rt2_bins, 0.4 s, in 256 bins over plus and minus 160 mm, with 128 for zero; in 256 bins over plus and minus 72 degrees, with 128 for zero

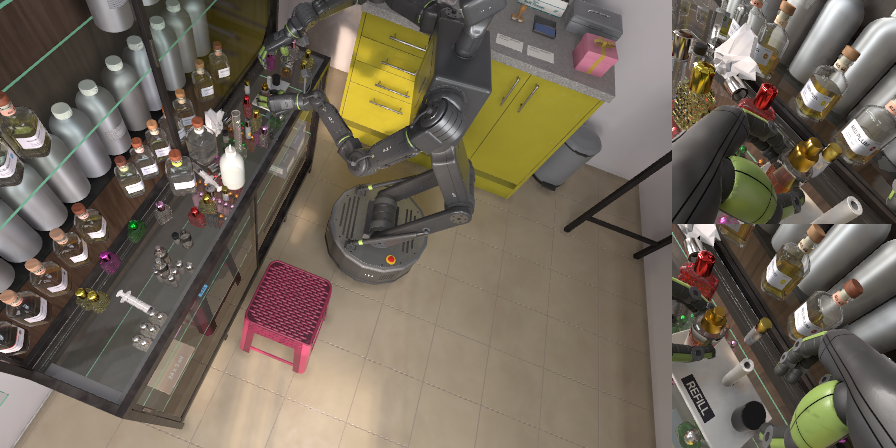R 612 -161 96, 1 0 -100, 94 35 1, 48, tips 15 15 124, 24 78 125, 7 78 125, -10 40 66, -21 39 60. L 618 -53 47, 70 -58 -42, -64 -77 1, 27, tips 15 -25 124, 23 -66 126, 6 -69 125, -10 -43 56, -22 -42 50. Base. Camera 314 1059 1142, -5 -50 -86, -97 -18 16

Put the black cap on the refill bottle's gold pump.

0 126 127 118 128 128 128 127 128 128 128 128 128 128 128 128 128 128 128 128 128 128 128 128 128 128 128 128 128 221 128 128 128 128 128 128 128 128 128 128 128 128 128 128 128 128 128 128
